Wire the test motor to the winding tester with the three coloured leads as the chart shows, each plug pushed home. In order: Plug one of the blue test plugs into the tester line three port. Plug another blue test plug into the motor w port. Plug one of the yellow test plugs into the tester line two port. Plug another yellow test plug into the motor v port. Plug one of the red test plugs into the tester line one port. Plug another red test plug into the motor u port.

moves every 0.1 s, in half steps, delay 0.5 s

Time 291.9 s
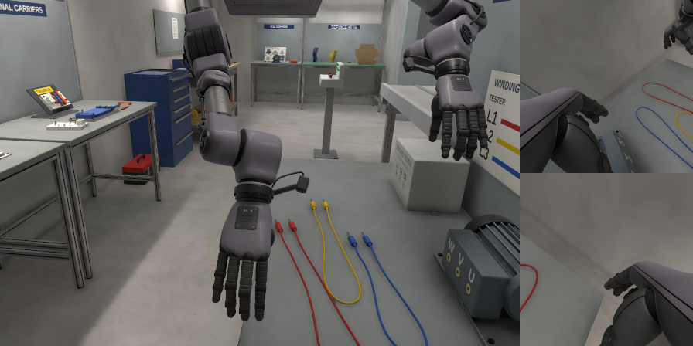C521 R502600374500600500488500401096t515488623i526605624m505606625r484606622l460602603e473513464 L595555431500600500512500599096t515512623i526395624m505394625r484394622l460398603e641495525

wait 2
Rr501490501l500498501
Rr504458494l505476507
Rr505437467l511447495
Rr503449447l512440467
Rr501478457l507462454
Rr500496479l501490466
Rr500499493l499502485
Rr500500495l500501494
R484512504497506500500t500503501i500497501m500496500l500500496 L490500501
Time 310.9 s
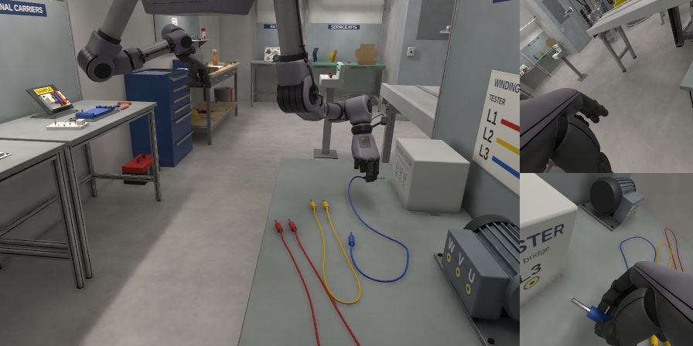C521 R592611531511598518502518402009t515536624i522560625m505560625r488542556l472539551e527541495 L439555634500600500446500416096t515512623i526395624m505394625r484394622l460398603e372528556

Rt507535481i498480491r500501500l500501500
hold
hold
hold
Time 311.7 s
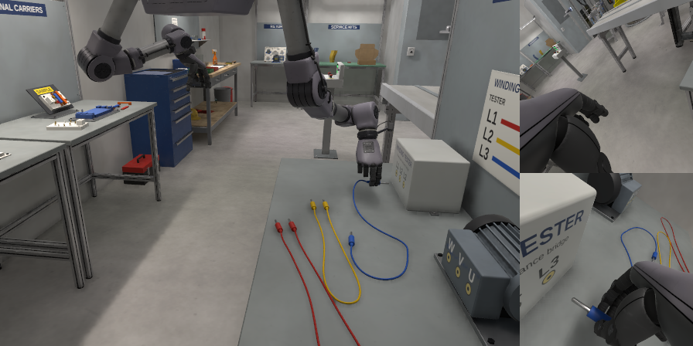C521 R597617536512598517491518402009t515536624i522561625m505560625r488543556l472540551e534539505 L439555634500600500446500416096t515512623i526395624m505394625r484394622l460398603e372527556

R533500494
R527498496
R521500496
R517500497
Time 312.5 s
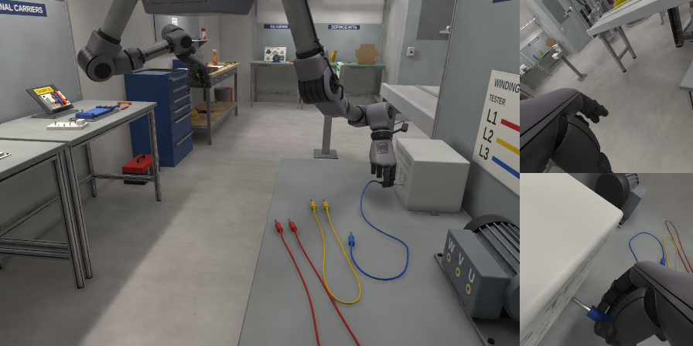C521 R608617533511598518490519402009t516536624i522561625m505560625r488543556l472540551e542536506 L439555634500600500446500416096t515512623i526395624m505394625r484394622l460398603e372527556

R503500500
R507498499
R513498499
R513498499
R513496499
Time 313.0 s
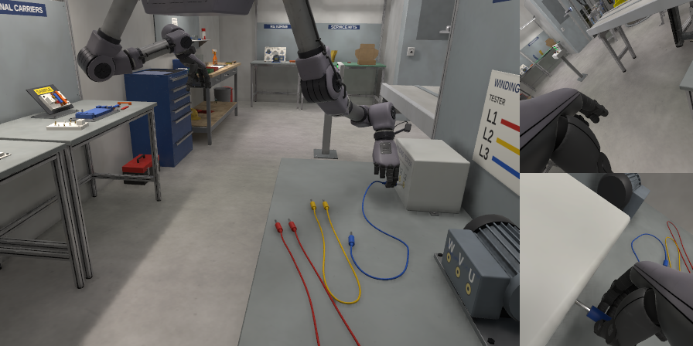C521 R610617533511598518491519402009t516536624i522560625m505560625r488543556l472540551e544536507 L439555634500600500446500416096t515512623i526395624m505394625r484394622l460398603e372527556

R516496499
hold
hold
hold
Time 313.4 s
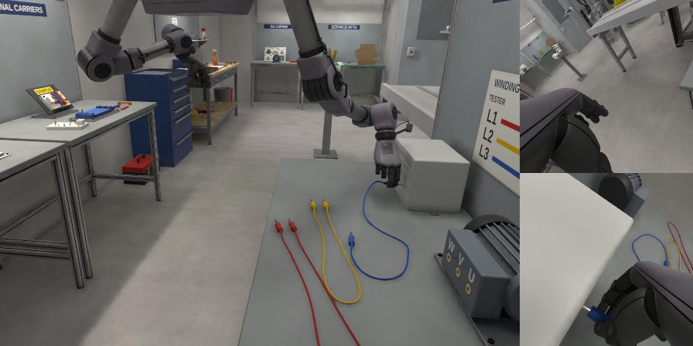C521 R611617533511598518490519402009t515536624i522560625m505560625r488543556l472540551e545535507 L439555634500600500446500416096t515512623i526395624m505394625r484394622l460398603e372527556

R513496499t506535482m500481489
R517496497
R521494499
R524492499
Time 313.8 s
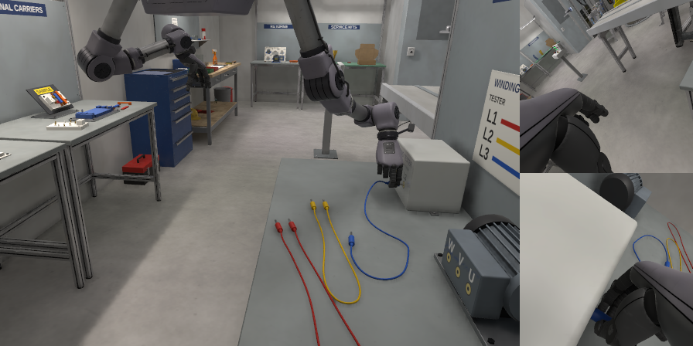C521 R612617533511598518490519402009t515536624i522560625m505560625r488543556l472540551e546535508 L439555634500600500446500416096t515512623i526395624m505394625r484394622l460398603e372527556

R527492499
R531492498
R535490499
R530492499
R525492500
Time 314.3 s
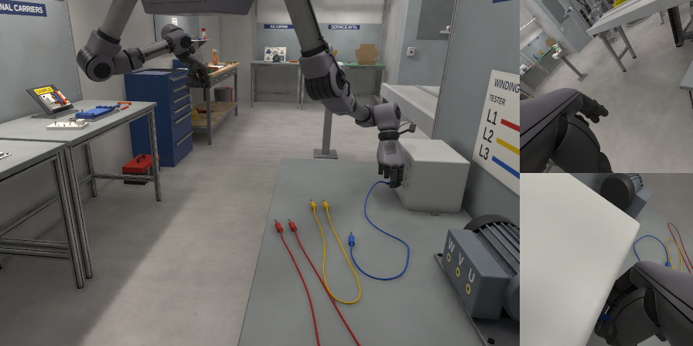C521 R613617533510598518490519402009t514536624i522560625m505560625r488543556l472540551e547534509 L439555634500600500446500416096t515512623i526395624m505394625r484394622l460398603e372527556

hold
hold
R513494499t506537480i498481492m500482491
R501498499
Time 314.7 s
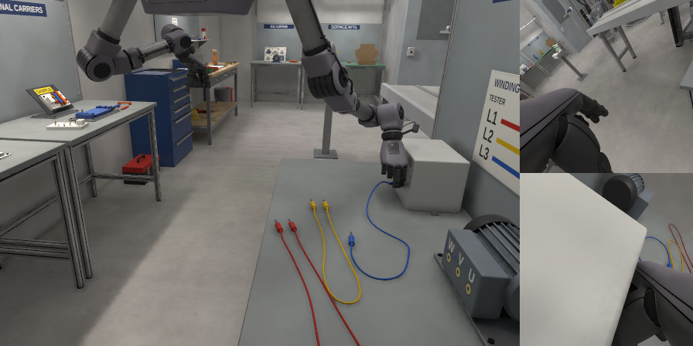C521 R615617532510598518490519402009t514536624i522560625m505560625r488543556l472540551e549533510 L439555634500600500446500416096t515512623i526395624m505394625r484394622l460398603e372527556

R497500497
R494502497
hold
R496502499
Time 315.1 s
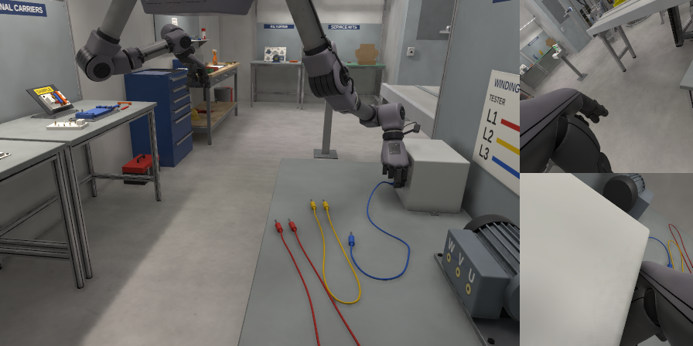C521 R616617532510598517490518402009t514536624i522560625m505560625r488543556l472540551e550532511 L438555634500600500446500416096t515512623i526395624m505394625r484394622l460398603e372527556

hold
hold
Rt503520493i499490497m500490496
R497502500t499500500i500499500m500499500
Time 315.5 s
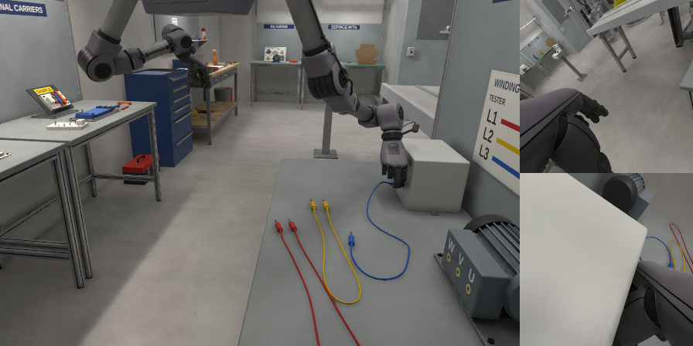C521 R616617532512598518490519402009t514536624i522560625m505560625r488543556l472540551e548533509 L439555634500600500446500416096t515512623i526395624m505394625r484394622l460398603e372527556

Rt500499500i500501500m500501500
R500500500
Rt500501499i500501499m500501499
R500498500t500500499i500501500m500501500
R496490499t500496500i500505500m500505500
R490478496t500492500i501506500m500505500r500498504l500499504
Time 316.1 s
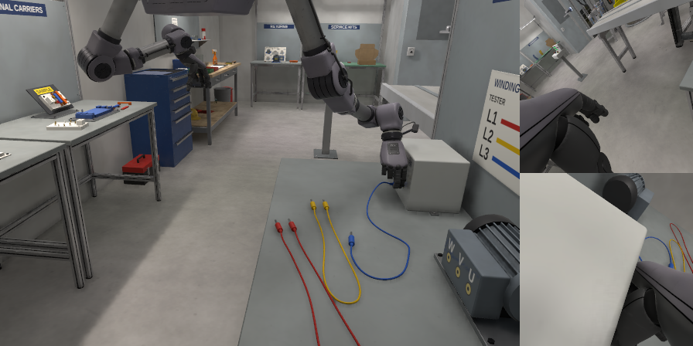C521 R615617532512598518490519402011t514535624i522561625m505561625r488543556l472540551e548533509 L439555634500600500446500416096t515512623i526395624m505394625r484394622l460398603e372527556

R480462491t500494500i500504500r500499505l501497505
R473454484500496500500t501497500i500501500m500501500r500499505l501498506
R461470457499478499500i500499500m500499500r500499506l500499504
R449490427494458497500m500499500l500500503
R440508405493446496500r500499504l500500502
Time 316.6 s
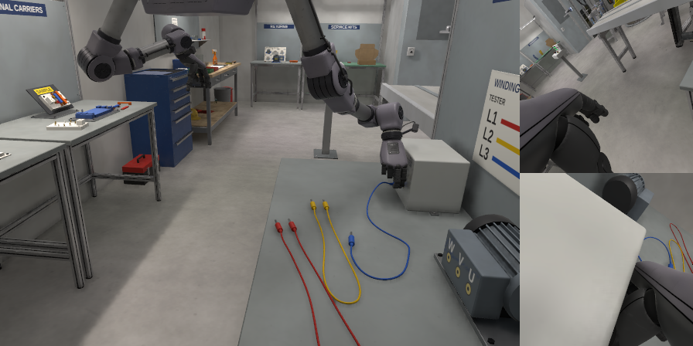C521 R615616532511598518490519402016t514533624i522564625m505564625r488543556l472540551e548534508 L439555634500600500446500416096t515512623i526395624m505394625r484394622l460398603e372527556

R438514401494442494500r500499502
R437514400494440494500
R437514403493442496500
R437514403493442496500
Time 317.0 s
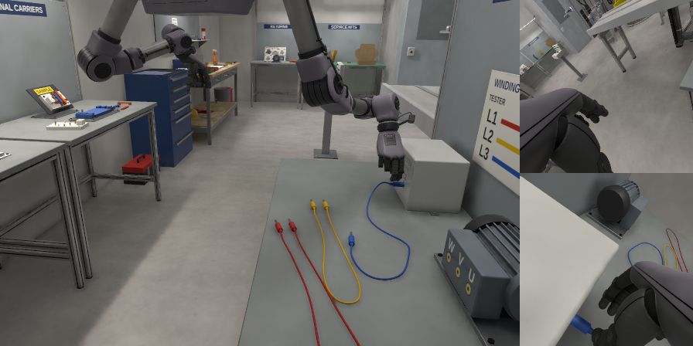C521 R610608528511598518497519402025t515527624i522567625m505567625r488541562l473538557e542537496 L439555634500600500446500416096t515512623i526395624m505394625r484394622l460398603e372527556

R438514404496442496500
R438514401494442494500
R440514400494442494500
R440514403494444494500
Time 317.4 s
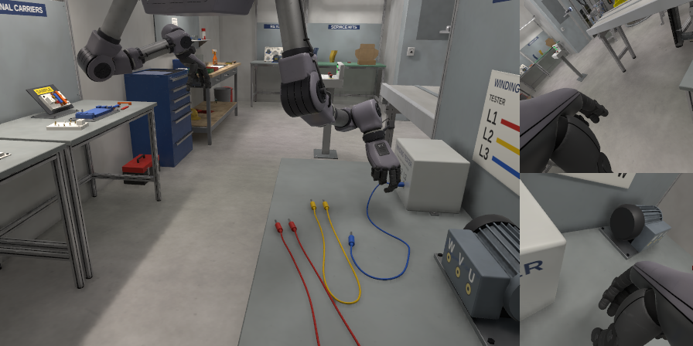C521 R598610510508598517532514406025t515527624i522567625m505566625r489540566l473538559e526537469 L439555634500600500446500416096t515512623i526395624m505394625r484394622l460398603e372527556

R440514403494444494500
R446514416496444496500
R453514428496448496500
R460516441497462497500
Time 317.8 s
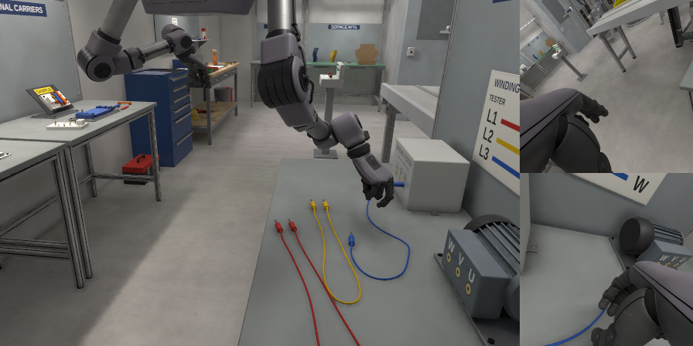C521 R583613487504599514573507431025t515527624i522567625m505566625r489540566l473538559e513526445 L439555634500600500446500416096t515512623i526395624m505394625r484394622l460398603e372527556

R468518453500480500500
R481516469500490500500
R492510483500494500500
R497504494
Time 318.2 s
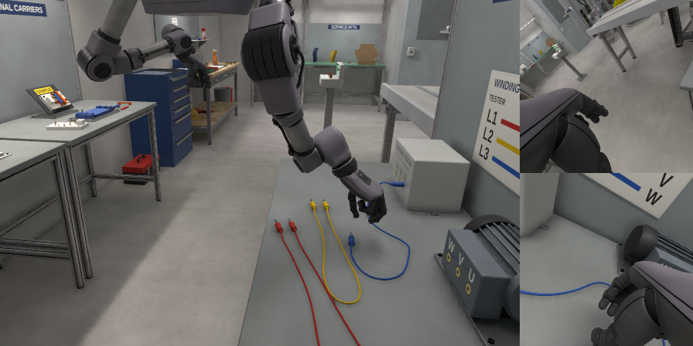C521 R571616467502599511594501467025t515527624i522567625m505566625r489540566l473538559e507511429 L439555634500600500446500416096t515512623i526395624m505394625r484394622l460398603e372527556

hold
hold
R501510513500502500500
R502520526500504500500
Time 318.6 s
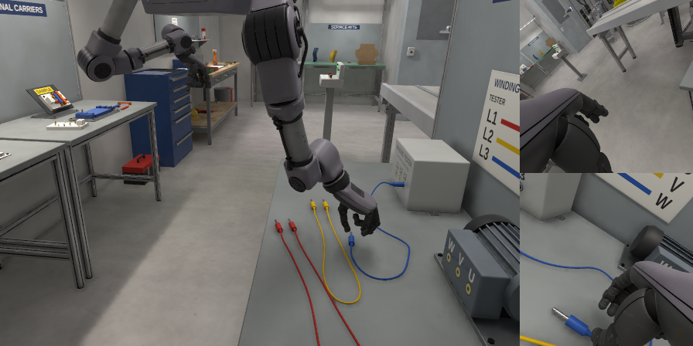C521 R564619457502600509599500486025t515527624i522567625m505566625r489540566l473538559e507505424 L439555634500600500446500416096t515512623i526395624m505394625r484394622l460398603e372527556

R502530531500504500500
R502536526500504500500
R501534516
R500526506
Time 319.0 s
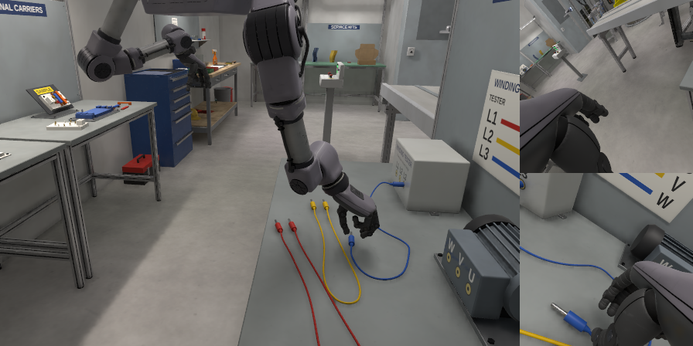C521 R563620456501600509599500487025t515527624i522567625m505566625r489540566l473538559e508505424 L439555634500600500446500416096t515512623i526395624m505394625r484394622l460398603e372527556

R499518499
R501510499
R500506500
R500502500
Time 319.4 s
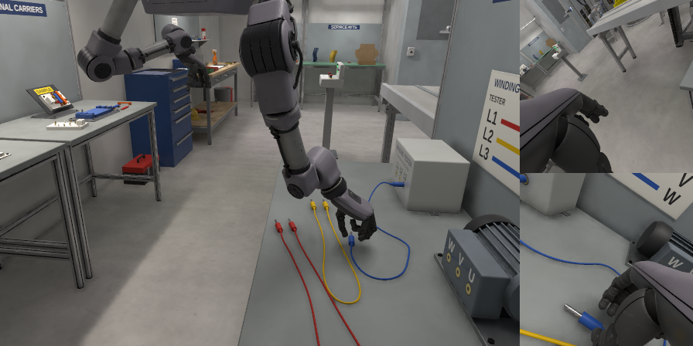C521 R564626462502600509599500484025t515527624i522567625m505566625r489540566l473538559e506512430 L439555634500600500446500416096t515512623i526395624m505394625r484394622l460398603e372527556

Rm500501501
hold
Rm500500501
Rt500503501i500496501m500496501
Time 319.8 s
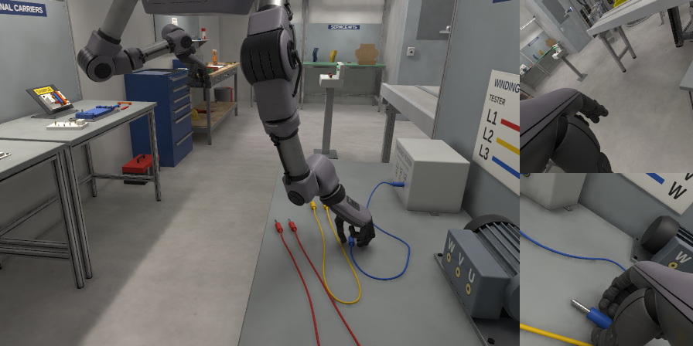C521 R564630462502600509599500484025t515527624i522567625m505566625r489540566l473538559e506515433 L439555634500600500446500416096t515512623i526395624m505394625r484394622l460398603e372527556

hold
Rt500504500i500495500m500495500
Rt500506500i499494500m500495500
Ri499493499m500495500
Rt499500500i499494500m500498501
Rt501508497i500495498m500498499
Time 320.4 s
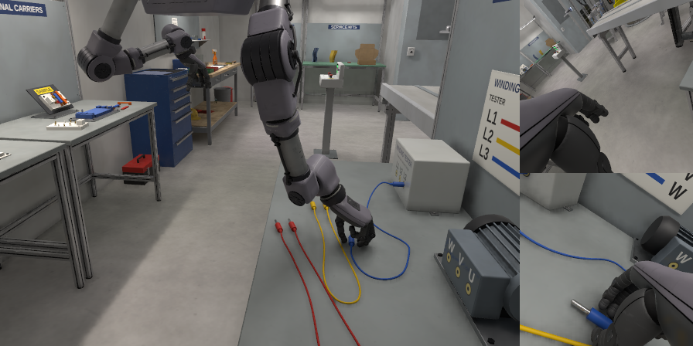C521 R564630462502600509599500484024t515527624i522567625m505565625r489540566l473538559e506515433 L439555634500600500446500416096t515512623i526395624m505394625r484394622l460398603e372527556

Rt502525491i499489496m500491496r500500498l500500498
Rt505538482i499483492m500485491r500500497
Rt506540480i498480491m500483491r500500497l500500497
Ri498479491m500482490r500500497
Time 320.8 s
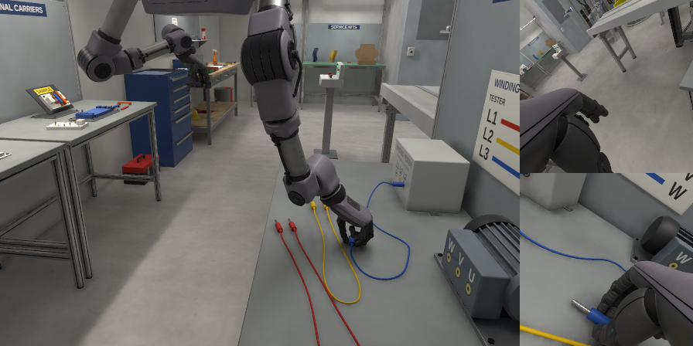C521 R564630462502600509599500484014t515531625i522560626m505560625r489540566l473538559e506515433 L439555634500600500446500416096t515512623i526395624m505394625r484394622l460398603e372527556

Rr500500497l500500498
Rr500500497l500500498
Ri498479490r500500497l500500498
R501498499
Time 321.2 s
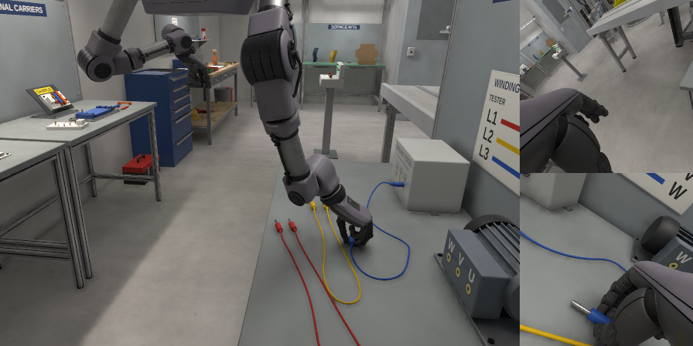C521 R564630463502600509599500484010t514533624i521558626m505558625r489540564l473538558e506515433 L439555634500600500446500416096t515512623i526395624m505394625r484394622l460398603e372527556

R509480495500504500500r500501497l500501498
R519458488500508500500
R530436477499516499500
R532428467497526497500r500501499l500501498
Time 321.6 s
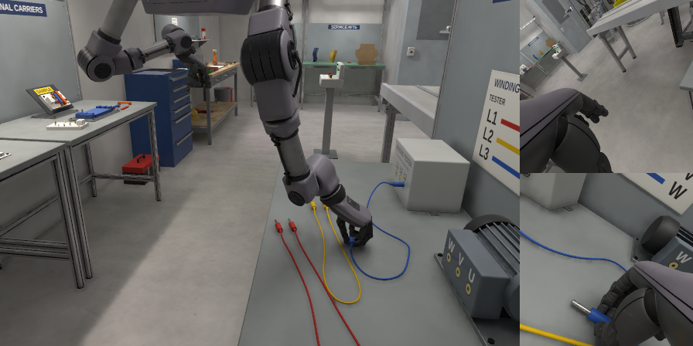C521 R564630463502600509599500484009t515534624i521558626m505558625r489540560l473538555e506515433 L439555634500600500446500416096t515512623i526395624m505394625r484394622l460398603e372527556

R526448461496544496500
R516474456493560493500
R511488456492570494500
R512490455492570494500
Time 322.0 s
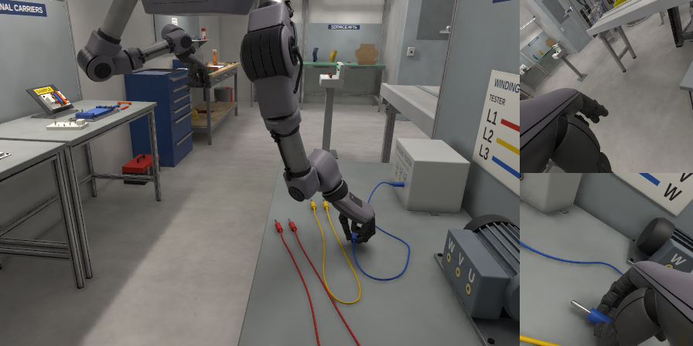C521 R566626461502600509598500481009t515534624i521558626m505558625r488541557l473539553e507512430 L439555634500600500446500416096t515512623i526395624m505394625r484394622l460398603e372527556

R515490452492570494500
R515490452492570494500
R515488452492570494500
R516488454492570494500r500501500l500501500
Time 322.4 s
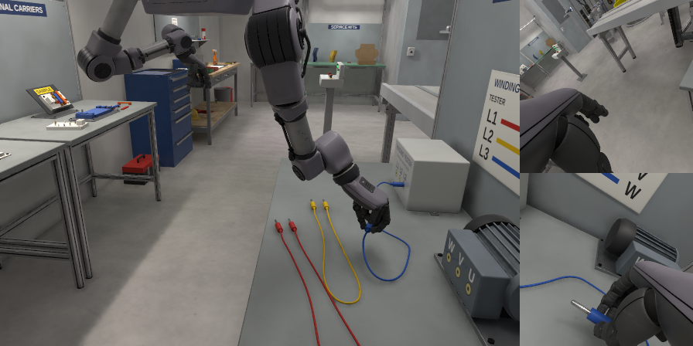C521 R572615453507600505588497452009t515534624i521558625m505558625r488542556l472539551e508507425 L439555634500600500446500416096t515512623i526395624m505394625r484394622l460398603e372527556

R516490456490570496500
R519496459490568496500
R529514464493550496500
R537532467496528499500
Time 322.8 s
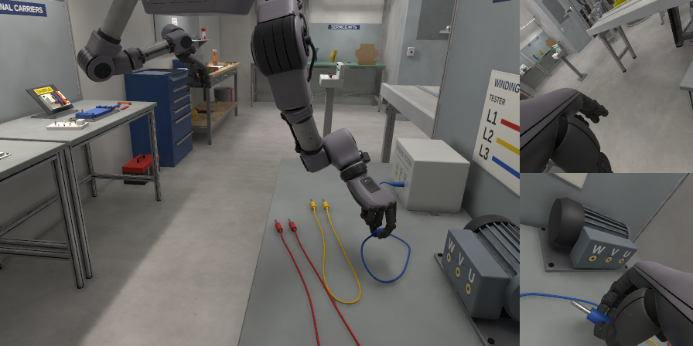C521 R574612443511599496553491416009t515534624i521558625m505558625r488542556l472539551e512510427 L439555634500600500446500416096t515512623i526395624m505394625r484394622l460398603e372527556

R532532475497514500500
R520520486499508499500
R510512493
R506506497
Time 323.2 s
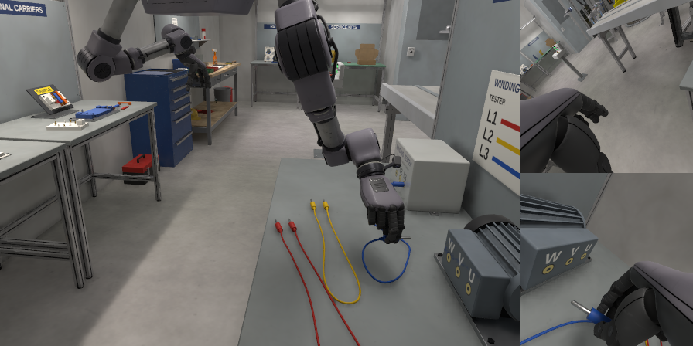C521 R577610433510598485506485401009t515534624i521558625m505558625r488543556l472540551e524511429 L439555634500600500446500416096t515512623i526395624m505394625r484394622l460398603e372527556

hold
hold
hold
R514500500
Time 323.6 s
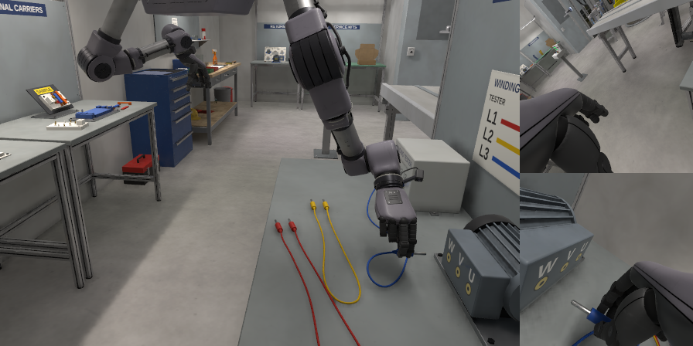C521 R583616427508598482492483402009t515534624i521558625m505558624r488543556l472540551e530516435 L439555634500600500446500416096t515512623i526395624m505394625r484394622l460398603e372527556

R528498501499502499500
R541498499
R542498498
R534498498
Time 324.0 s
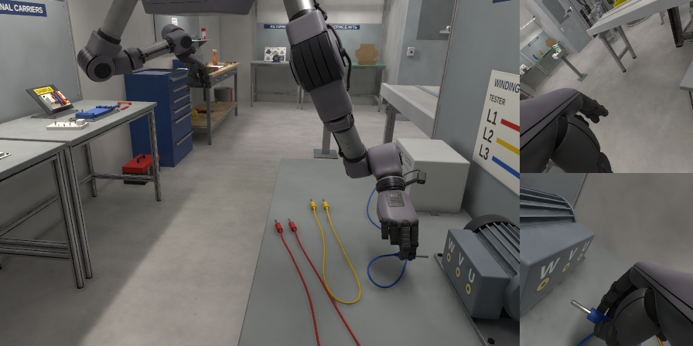C521 R584617427509598482491483402009t515534624i521558625m505558624r488543556l472540551e530517436 L439555634500600500446500416096t515512623i526395624m505394625r484394622l460398603e372527556

R527500499
R520500498
R517500497
R511498497
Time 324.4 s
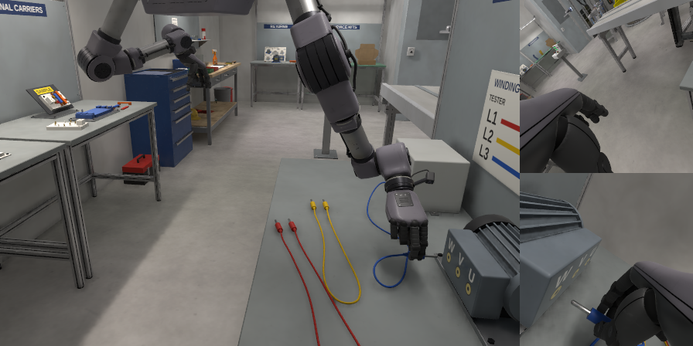C521 R590617427509598482490482402009t515534624i521558625m505558624r488543556l472540551e533518438 L439555634500600500446500416096t515512623i526395624m505394625r484394622l460398603e372527556

hold
hold
R500500500
hold
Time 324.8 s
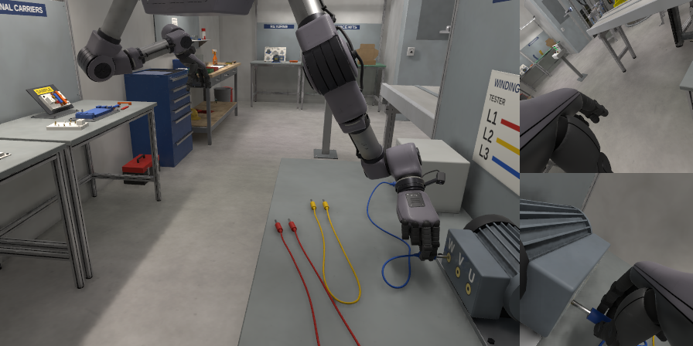C521 R596617427509598482490482402009t515534624i521558625m505558624r488543556l472540551e537519440 L439555634500600500446500416096t515512623i526395624m505394625r484394622l460398603e372527556

R506500500
R511500500t508538480
R516498499
R516498499
R520496500
R523496500
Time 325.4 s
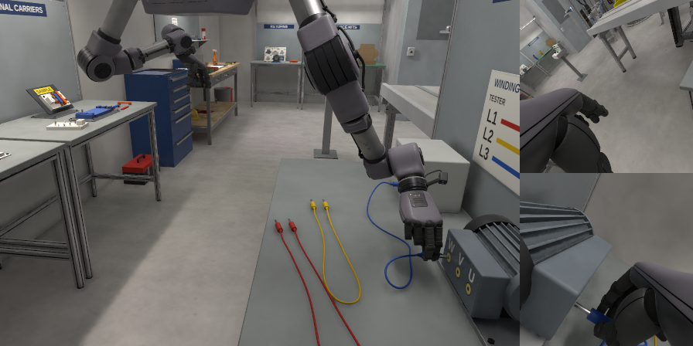C521 R597617426509598482490482402009t515534624i521558625m505558624r488543556l472540551e538519441 L439555634500600500446500416096t515512623i526395624m505394625r484394622l460398603e372527556

R520496500
R523494500499498499500
R525494500
R531494501
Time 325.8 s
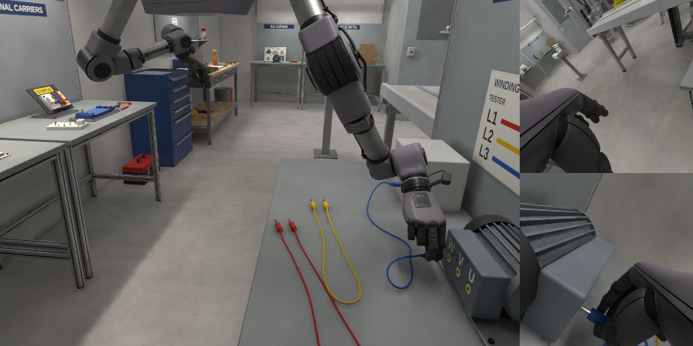C521 R599617426509598482490482402009t515534624i521558625m505558624r488543556l472540551e539519442 L439555634500600500446500416096t515512623i526395624m505394625r484394622l460398603e372527556

R534494501
R528496501
hold
R521494502
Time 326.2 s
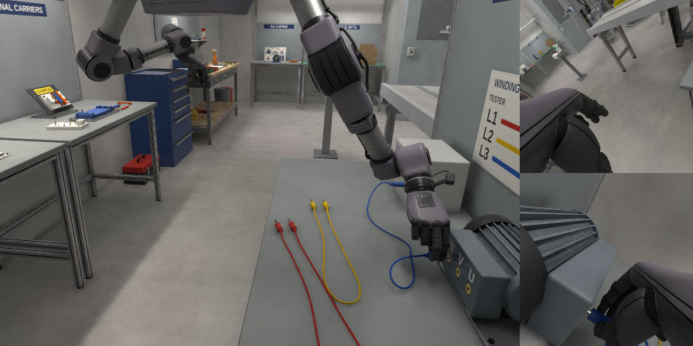C521 R600617426508598481490482402009t514534624i521558625m505558624r488543556l472540551e541520443 L439555634500600500446500416096t515512623i526395624m505394625r484394622l460398603e372527556

hold
hold
R511496500
R501498499
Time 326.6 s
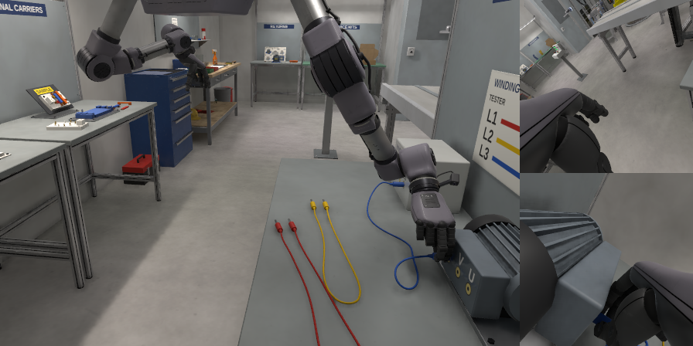C521 R603617426508598481490482402009t514534624i521558625m505558624r488543556l472540551e542520445 L439555634500600500446500416096t515512623i526395624m505394625r484394622l460398603e372527556

R497500497
R494500497
hold
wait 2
Rt503521493i499489496m500491496
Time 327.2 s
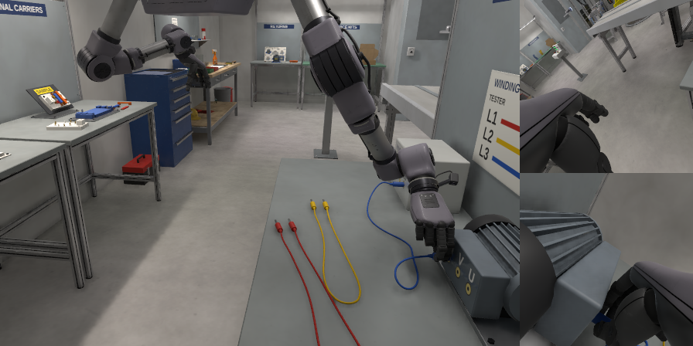C521 R603617426509598481491482402009t515534624i521558625m505558624r488543556l472540551e542520444 L439555634500600500446500416096t515512623i526395624m505394625r484394622l460398603e372527556

R499500499t499500500i500499500m500499500
Rt500499500i500501500m500501500
hold
R500502500t500501499i500501499m500501499
R499498501t500500499i500501500m500501500
R496488504t500497499i501506500m500505500
R490474507t500495500i501508500m500508501r500498505l500499504
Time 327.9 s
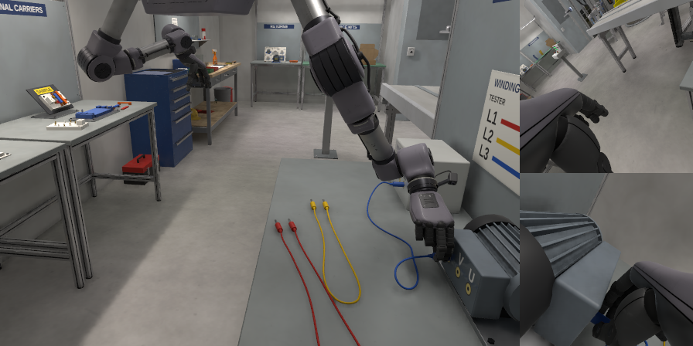C521 R602617426509598481491482402012t515531625i521559626m505558625r488543556l472540551e541520444 L439555634500600500446500416096t515512623i526395624m505394625r484394622l460398603e372527556

R483460514i501506500m500506501r500499505l501497505
R473452526500496500500t500498501i500502500r500499505l501498506
R461470554501474501500r500499505l500499504
R455496580503452506500t500501500r500499505l500500503
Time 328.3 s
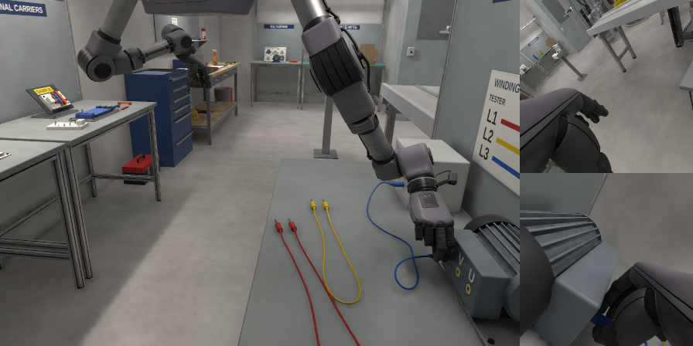C521 R602616426509598481491482402015t515530624i522560625m505560624r488543556l472540551e541520444 L439555634500600500446500416096t515512623i526395624m505394625r484394622l460398603e372527556

R447514601504440507500l500500502
R448516605506438506500
R447514606507436504500
R446514608507436504500
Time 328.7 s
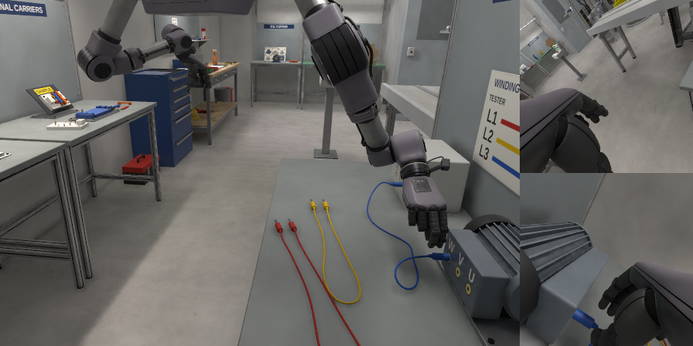C521 R598608430510598481494482402026t515526624i522567625m505567625r488541562l473538557e540513436 L439555634500600500446500416096t515512623i526395624m505394625r484394622l460398603e372527556

R447516609506438506500
R448516611506436506500
R448516608507436504500
R446516608508436506500
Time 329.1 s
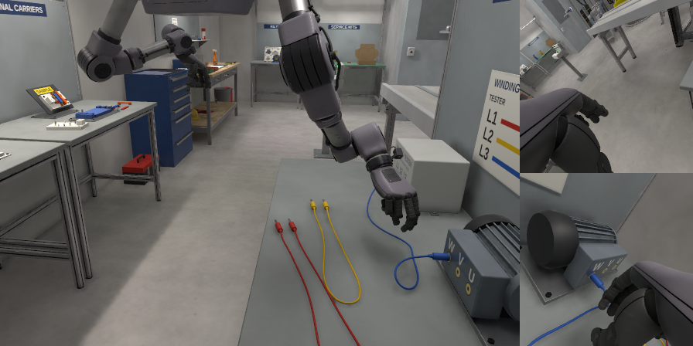C521 R587610451512599489536485408025t515527624i522567625m505567626r489540566l473538559e525518436 L439555634500600500446500416096t515512623i526395624m505394625r484394622l460398603e372528556

R447516609507436507500
R450514607506438506500
R456514595507436504500
R463514580508440506500
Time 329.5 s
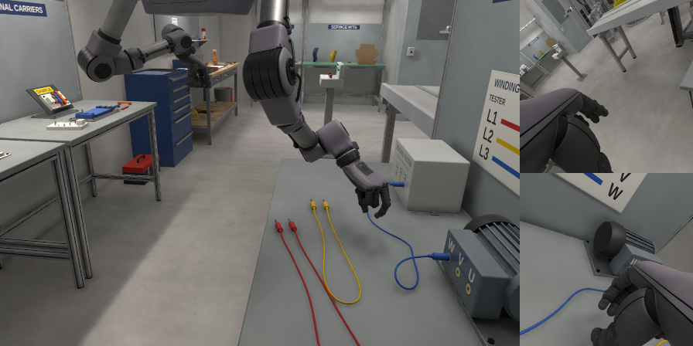C521 R577613471511599496570490429025t515527624i522567625m505567626r489540566l473538559e507523442 L439555634500600500446500416096t515512623i526395624m505394625r484394622l460398603e372528556

R469514566506456506500
R472516560506474503500
R478516546504486501500
R487512524501490501500
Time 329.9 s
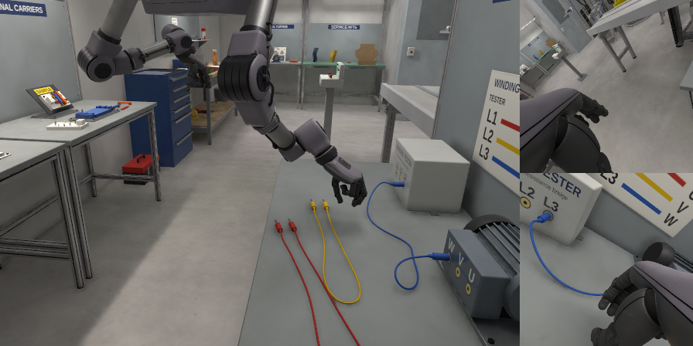C521 R565616497505600504596496472025t515527624i522567625m505567626r489540566l473538559e494526449 L439555634500600500446500416096t515512623i526395624m505394625r484394622l460398603e372528556

R496506510
hold
hold
hold
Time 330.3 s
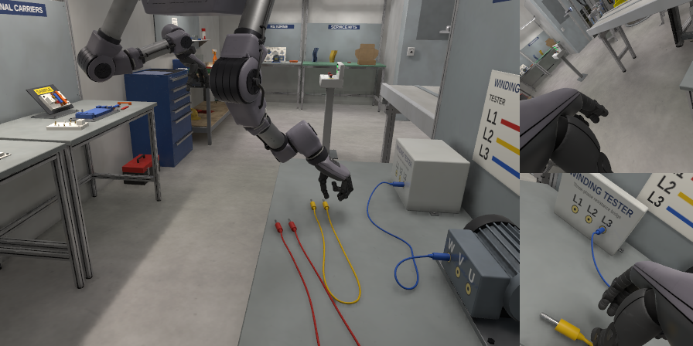C521 R559619509501600508600499498025t515527624i522567625m505567626r489540566l473538559e489527453 L439555634500600500446500416096t515512623i526395624m505394625r484394622l460398603e372528556

R494510508
R491520517501498501500
R491530520
R496534513501498499500
R497532506
